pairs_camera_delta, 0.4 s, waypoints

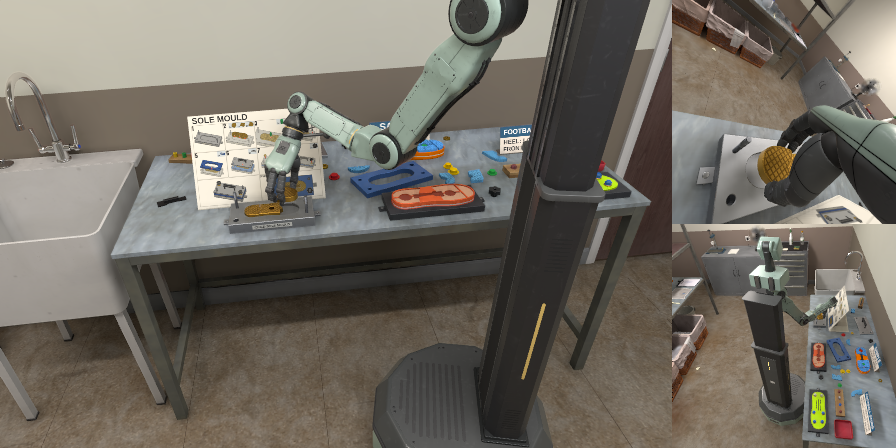R -155 -98 1450, -7 79 61, -46 52 -72, 59, tips 20 15 149, 31 89 150, 8 97 150, -13 52 68. Base. Camera 825, -4 -82 -57

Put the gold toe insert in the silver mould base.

position x=+4 y=+11 z=+4 rotation rx=-0.6 ry=-11.7 rz=-8.0 grip=-15 thumb thumb_x=+2 thumb_y=+32 thumb_z=-6 index index_x=-2 index_y=-17 index_z=-4 middle middle_x=+0 middle_y=-15 middle_z=-4 ring ring_x=+0 ring_y=-1 ring_z=+0 | base forward=-1 left=+0 turn_left=+0.0
